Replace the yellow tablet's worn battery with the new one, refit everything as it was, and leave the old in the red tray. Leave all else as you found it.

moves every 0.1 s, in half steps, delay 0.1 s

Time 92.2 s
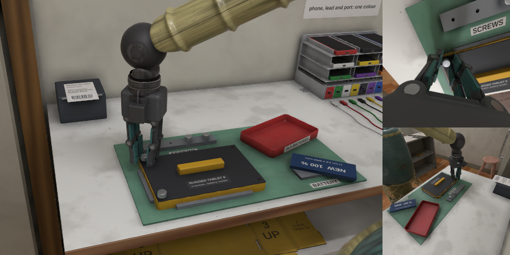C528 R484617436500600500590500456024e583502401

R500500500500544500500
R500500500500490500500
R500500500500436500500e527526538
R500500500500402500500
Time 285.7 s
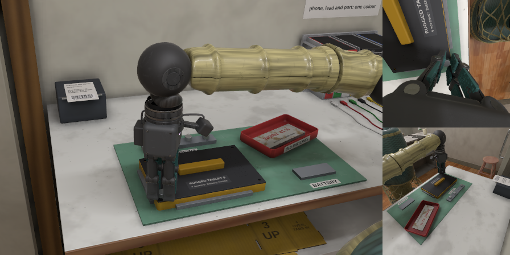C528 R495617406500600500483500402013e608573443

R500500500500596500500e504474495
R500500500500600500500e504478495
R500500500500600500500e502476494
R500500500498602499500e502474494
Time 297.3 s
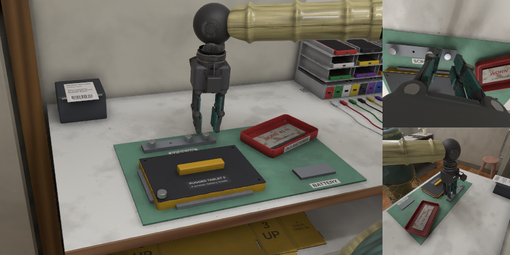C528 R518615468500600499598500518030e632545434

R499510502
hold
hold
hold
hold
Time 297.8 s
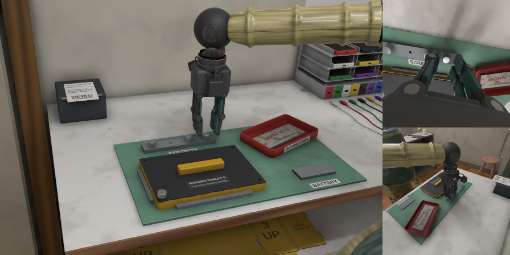C528 R518616468500600500598500521030e632546434

R500510500500500500493
R500520500
R500520500
R498514499
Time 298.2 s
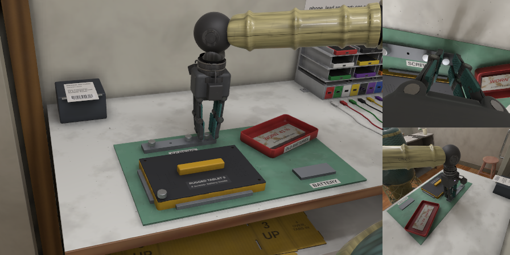C528 R518619468500600500598500521023e632547434

R499506497
R501502498
hold
R500500500500500500484
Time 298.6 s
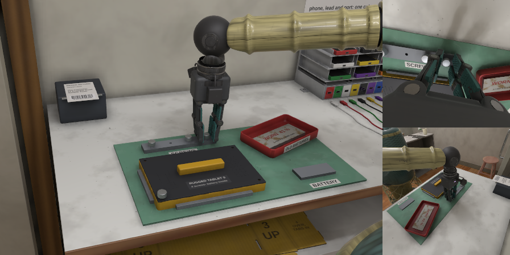C528 R518620468500600500598500522023e632547434

hold
hold
hold
hold
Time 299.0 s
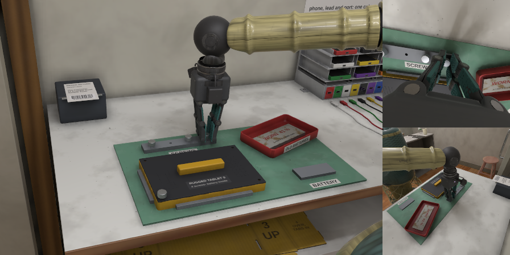C528 R518620468500600500598500522013e632547434

hold
R500486500500498500500
R501468498500492500500e503494497
R513452487500480500500e517490493
R527448475500468500500e533486490
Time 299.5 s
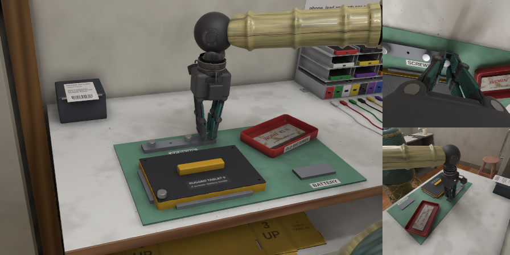C528 R518616467500600500596500526013e634545433

R541462463500464500500e548492488
R550484455500462500500e557500487
R548498457499462497500e552506489
R539502464499466497500e542510493
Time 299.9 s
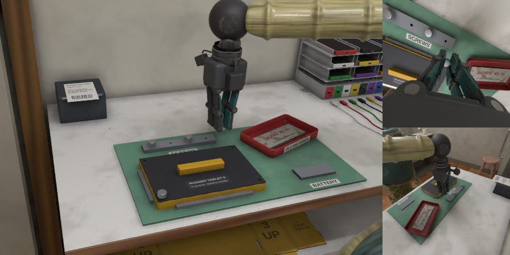C528 R528609459499600501585500552013e645545431

R524506476498476499500
R513508485498484499500
hold
R501502498
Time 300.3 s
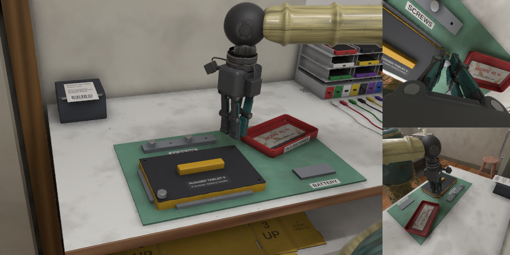C528 R533611455500600500575500566013e650546430

hold
hold
hold
R498500499500462500500
R499502497500422500500e504522508
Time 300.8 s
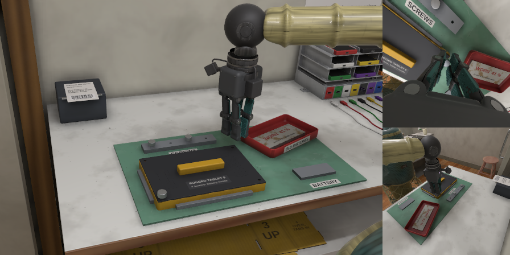C528 R533611455500600500573500569013e650547430

R501504498500410500500
R500506500500410500500e503526509
R498502499500410500500
R499504497500410500500e501524509
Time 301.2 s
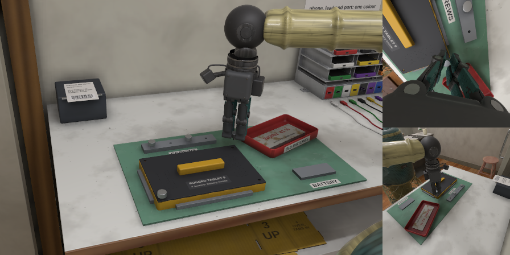C528 R533611454500600500513500599013e650552432

R501502498500410500500
R500504500500410500500e502524507
R498504499499410502500
R499504497500410500500e502524507
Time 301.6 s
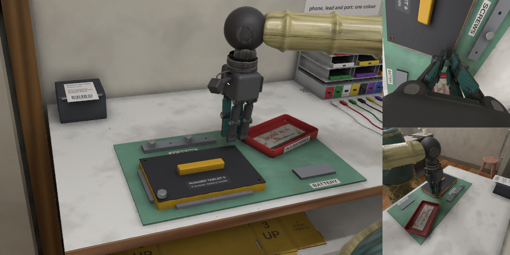C528 R533612454500600500446500584013e651557434

R501502498502410501500
R498502499500410500500e503520505
R498504499500410500500
R498504499500410500500e500522506
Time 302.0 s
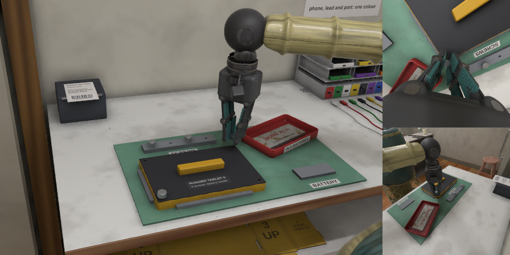C528 R533613454500600500405500530013e651561435

R501502498500410500500
R501504498500410500500e501518504
R499502497500410500500
R499504497500410500500e498522506
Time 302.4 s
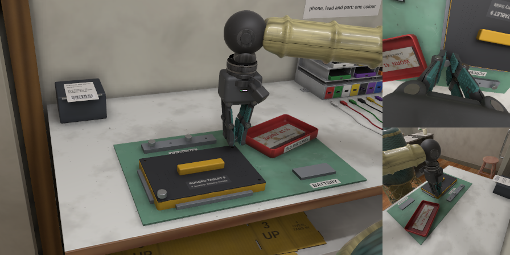C528 R533614454500600500407500462013e651565436

R499504497500410500500
R500504500500416500500e499516504
R500506500500448500500
R498510499
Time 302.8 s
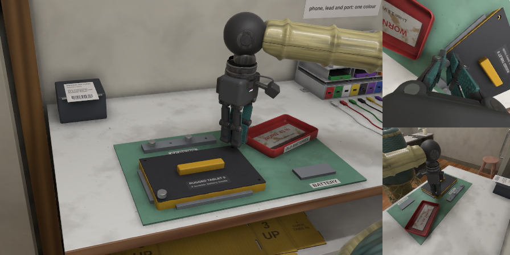C528 R533615454500600500448500415013e651569437

R498510499
R499508497
R501504498
hold
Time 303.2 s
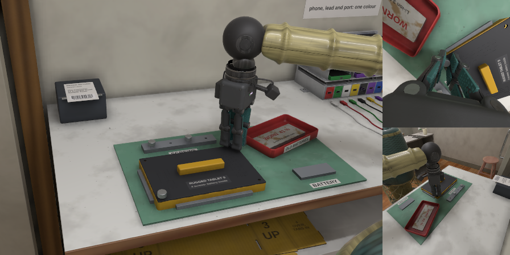C528 R533617454500600500450500413013e651569437

hold
R500502500500542500500e500500500
R500502500500584500500
R500502500500598500500e501484496
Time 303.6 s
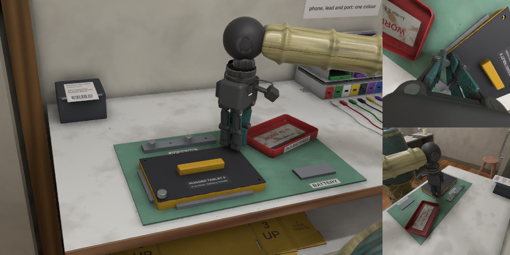C528 R533617454500600500426500433013e651568437

R500502500500600500500
R500502500500600500500e501486496
R501502498500600500500
R500502500500600500500e501486496
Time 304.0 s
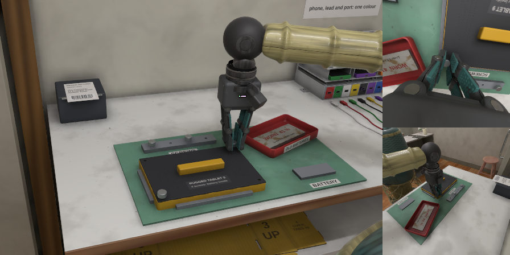C528 R533617454500600500400500502013e651564436

R500502500500600500500
R500502500500600500500e499484496
R500502500500600500500
R500502500498600499500e499484496
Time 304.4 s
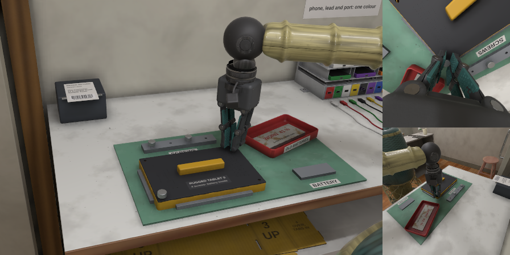C528 R533617454500600500429500571013e651560434

R500502500498600499500
R500504500500600500500e499482496
R500502500501600498500
R500502500498602499500e496480494
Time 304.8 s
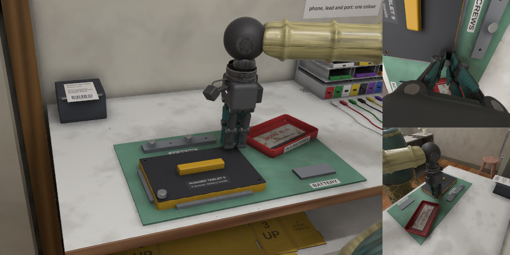C528 R532617454500600500498500600013e651556433

R500504500500604500500e497484495
R500504500500604500500
R500504500498604499500e496478492
R500504500498604499500e496482494
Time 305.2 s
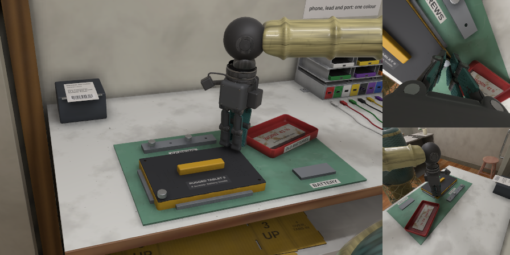C528 R532617454500600500571500571013e650551432

R500504500500604500500e496478492
R500504500500604500500e494476492
R500504500498604499500
R500504500500602500500e492472491
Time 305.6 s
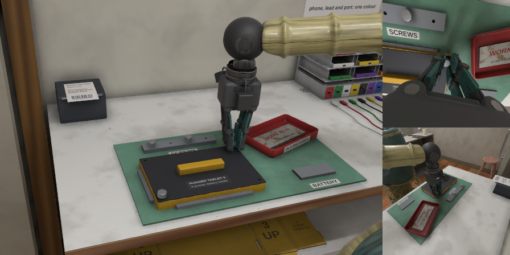C528 R532617454500600500600500499013e649545430

R500504500500604500500e494476492
R500504500498604499500e493474489
R500504500500604500500e491472489
R500504500500604500500
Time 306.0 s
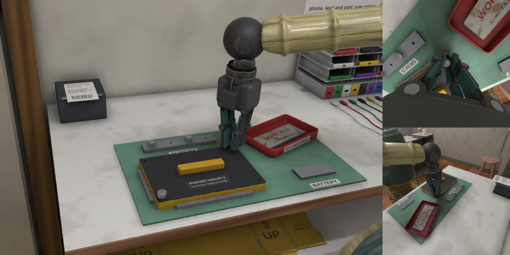C528 R532617454500600500569500428013e648539427

R500504500498594499500e489470488
R500504500500554500500
R500504500500518500500
hold
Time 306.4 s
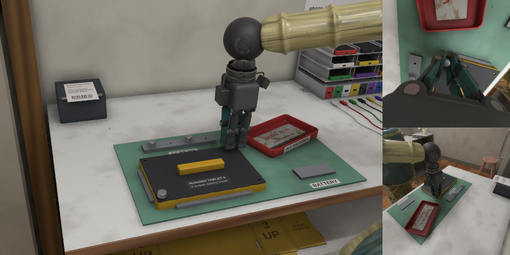C528 R532617454500600500531500405013e646534425

hold
R500504500500498500511
R500504500500490500500
R500504500500454500500e503520509
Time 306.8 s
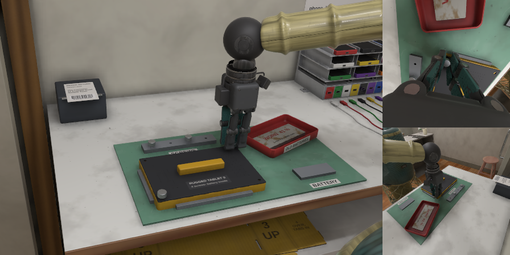C528 R532617454500600500533500406024e646535425

R500498500500416500500e508532513
R500498500500398500500e508534513
R498500499500396500500e506530513
R499500497500396500500e506530513
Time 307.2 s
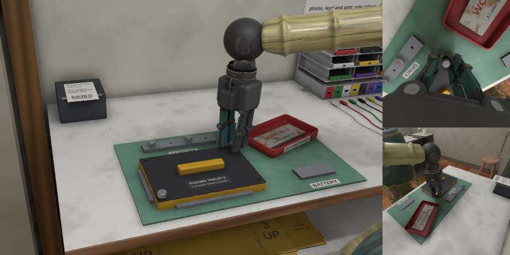C528 R533617454500600500587500451024e648542428

R500498500500396500500e506530513
R500500500500396500500
R498500499500398500500e503526509
R499500497500398500500e505530510
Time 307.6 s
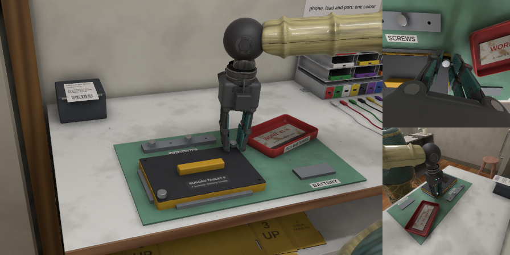C528 R532617454500600500596500528024e649548431

R500500500500396500500e503528509
R500500500500396500500e504524508
R499500497500396500500e504524508
R498498499502396501500e504524508
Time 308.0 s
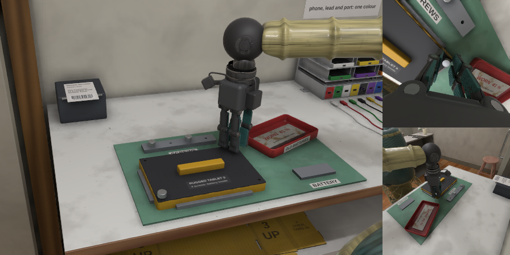C528 R532617453500600500547500588024e650553433

R500500500502398501500
R500500500500398500500e502522507
R500498500500396500500
R500500500500396500500e500522506
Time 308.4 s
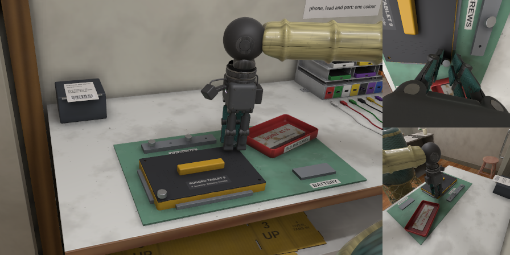C528 R532617454500600500470500595024e651558434

R501500498500396500500e500524506
R498500499500398500500e500522506
R498500499500400500500
R498498499500400500500e501518504
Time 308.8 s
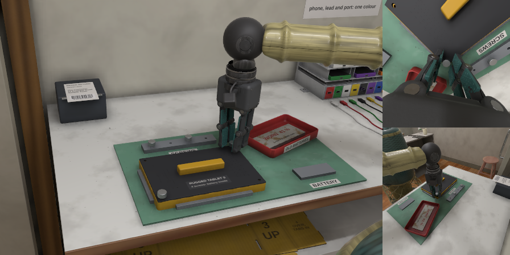C528 R532617454500600500411500546024e651562435

R500500500500400500500
R500500500500402500500e501520504
R501498498502402501500
R498500499500402500500e498520506
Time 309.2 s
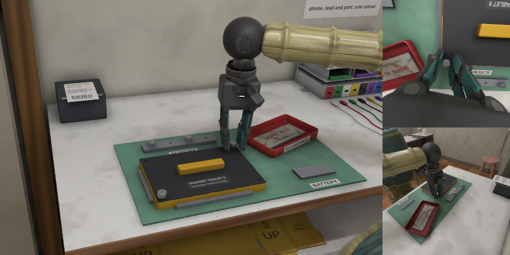C528 R533617453500600500404500472024e651566436

R498500499500402500500
R500502500500400500500e499516504
R501498498500416500484
R498500499500456500500
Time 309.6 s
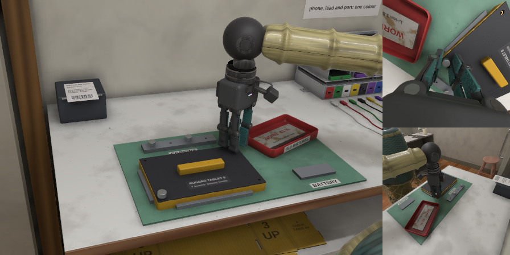C528 R533617453500600500446500416022e651569437

R498498499500502500500e502504501
R500500500500554500500e503498499
R500500500500588500500
R498500499500598500500e501484496
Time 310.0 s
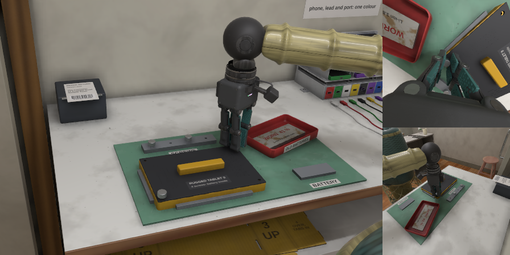C528 R533617454500600500422500437013e651568436

R498500499500600500500
R500500500500598500500e501486496
R500500500500598500500
R500500500500600500500e501486496
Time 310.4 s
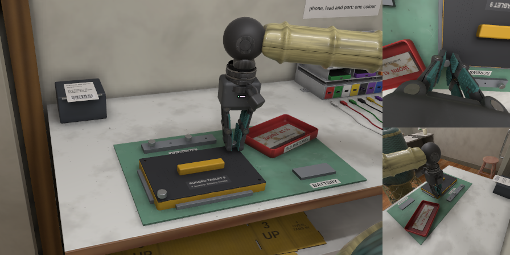C528 R533617454500600500400500508013e651564436

R500500500500600500500
R500500500500598500500e499482496
R500500500500598500500e501486496
R500500500500600500500
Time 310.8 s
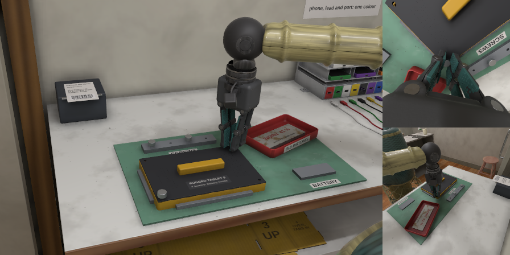C528 R532617454500600500433500575013e651561435

R500500500500600500500e497480495
R500500500498598499500
R500500500498600499500e497482495
R500500500500604500500e497482495
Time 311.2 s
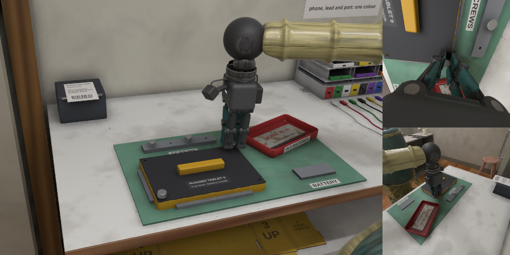C528 R532617454500600500504500600013e651556433

R500500500500604500500e496480494
R500500500500604500500
R500500500500604500500e496476492
R500500500498604499500e496482494
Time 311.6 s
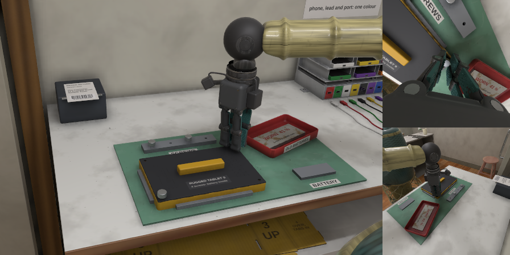C528 R532617454500600500575500567013e650551432

R500500500498604499500
R500500500501604498500e492472491
R500500500501602498500
R500500500500602500500e495474490
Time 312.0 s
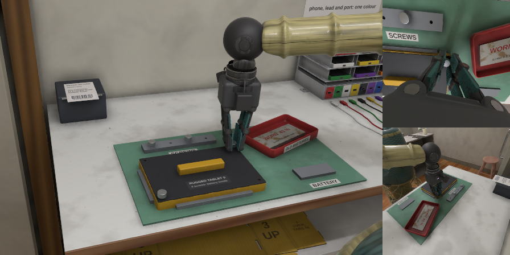C528 R532617454500600500600500493013e649545430

R500500500500604500500e495476490
R500500500500604500500e493472489
R500500500500604500500e489468488
R500500500500604500500e490468486
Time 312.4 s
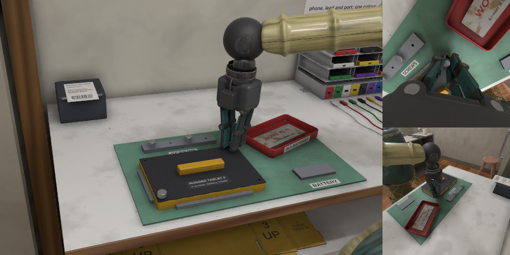C528 R532617454500600500565500424013e648539427

R500500500500584500500
R500500500500542500500
hold
hold
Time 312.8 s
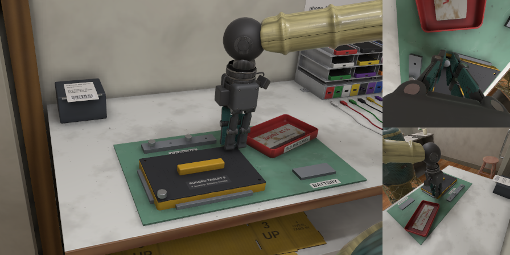C528 R532617454500600500531500405013e646535425

R500500500500500500511
R500500500500492500500
R500500500500454500500e505520510
R498500499500416500500e510534516
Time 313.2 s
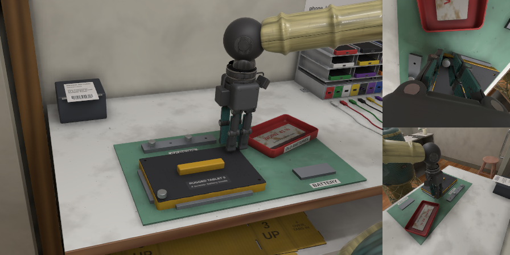C528 R532617454500600500545500411024e647536426

R500500500500400500500
R501498498500396500500e506532513
R499498497500396500500
R498502499500396500500e505530512
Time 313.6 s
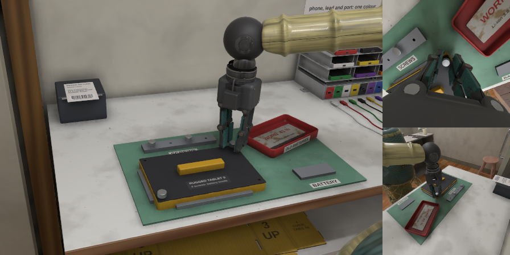C528 R533617453500600500595500469024e649543429

R500500500500398500500e505532512
R500500500500398500500e503530511
R500500500500396500500e503526509
R498500499500396500500e503526509
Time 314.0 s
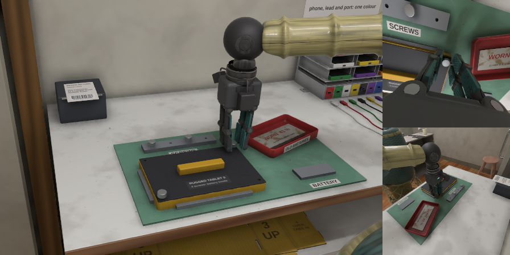C528 R533617454500600500589500546024e650550431

R498500499500396500500
R500500500500396500500e504524508
R498498499502398501500e504526508
R500500500500398500500e502524507
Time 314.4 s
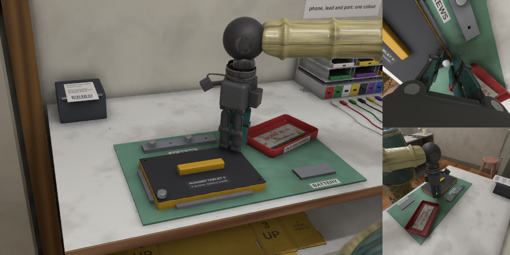C528 R532617454500600500529500596024e650555433

R501500498500396500500e502522507
R500500500500396500500e502522507
R500500500500396500500
R498500499500398500500e500524506
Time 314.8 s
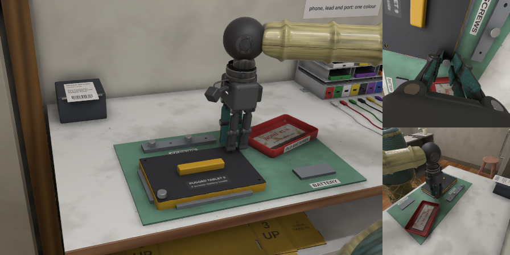C528 R533617454500600500452500588024e651559434

R499500497500398500500
R500502500500398500500e503520505
R500498500502400501500
R498500499500402500500e501518504
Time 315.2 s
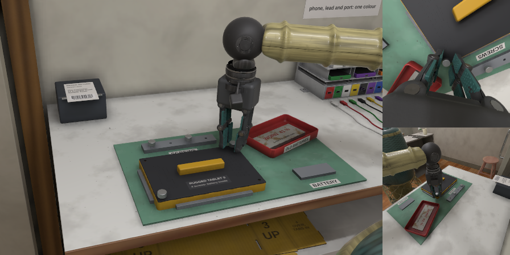C528 R533617454500600500404500528024e651563435

R499498497500402500500
R500502500500402500500e501520504
R500500500500400500500
R500500500500400500500e501520504
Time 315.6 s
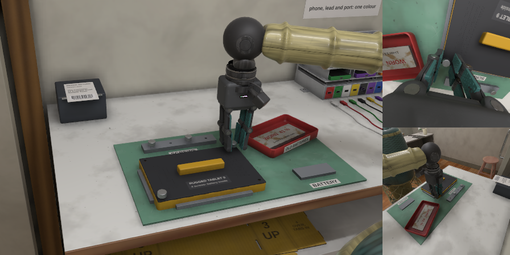C528 R533617454500600500411500454024e651567436

R498498499500402500500
R499500497500418500483e499516504
R498500499500454500500
R500500500500502500500
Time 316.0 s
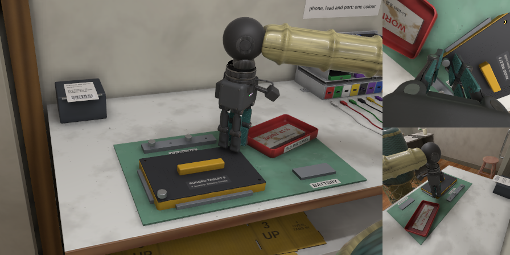C528 R532617454500600500450500413014e651571437

R501500498500554500500e501492498
R501500498500588500500
R501500498500598500500e501484496
R501500498500600500500
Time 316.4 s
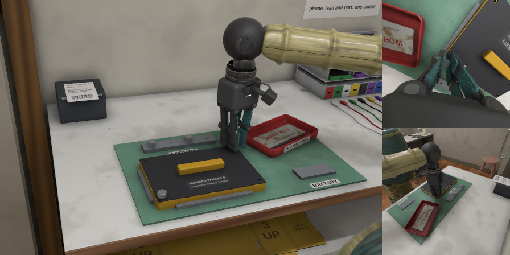C528 R532617454500600500412500452013e651568436

R501500498498602499500e499482496
R501500498498602499500e499488497
R500500500500600500500
R500500500500600500500e499482496
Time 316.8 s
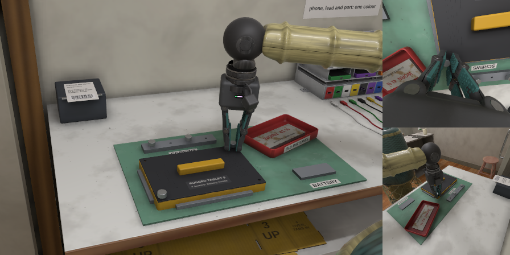C528 R532617454500600500404500527013e651564435

R500500500500600500500e499486496
R500500500500600500500e499484496
R500500500500598500500
R500500500498598499500e497480495
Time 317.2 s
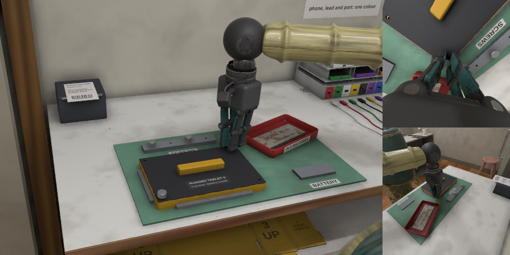C528 R532617454500600500449500586013e651560434

R500500500498600499500e499484496
R500500500500602500500e497482495
R500500500500602500500
R500500500500604500500e498478493
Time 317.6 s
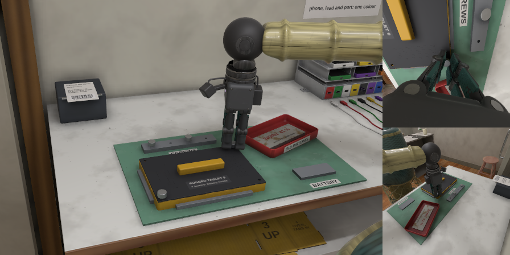C528 R532617454500600500524500597013e651555433

R500500500500604500500
R500500500498604499500e498478493
R500500500498604499500e496480494
R500500500500604500500e496478492
